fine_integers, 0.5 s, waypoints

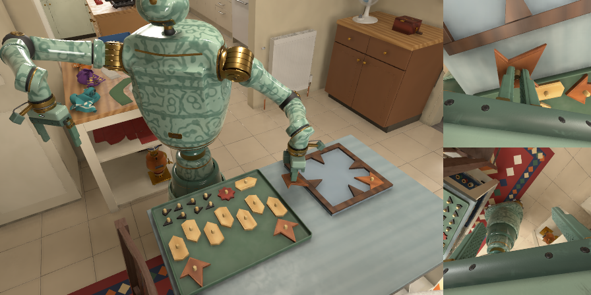R 424 -249 1120, 0 0 -100, 0 -100 0, 110. L 181 482 877, 1 0 -100, 98 20 1, 11. Base. Camera 998 463 1670, -74 -23 -63, -26 96 -5
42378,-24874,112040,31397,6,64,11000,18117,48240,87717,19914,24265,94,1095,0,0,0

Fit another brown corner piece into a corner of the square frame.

42383,-24871,112016,31393,7,46,11000,7482,51689,87189,17063,26469,64,0,-6,2,3
